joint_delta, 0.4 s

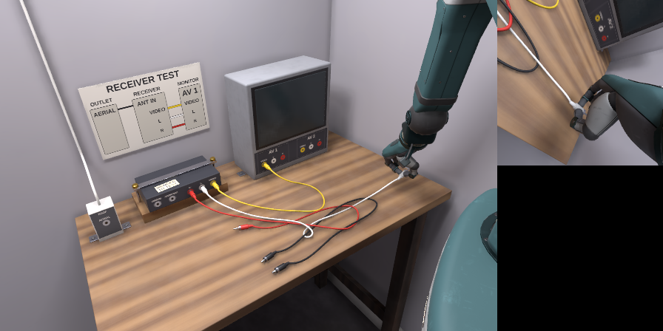R joints 62 51 113 -17 -43, 298 -468 43, -32 -27 -91, 87 -46 -17, 0, tips 18 36 106, 18 56 108, 7 45 62. Torso joints 717. Camera 151 368 568, 54 -66 -52, -80 -59 -8

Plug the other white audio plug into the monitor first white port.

R453493455659124500t501513493i503485490m500500501
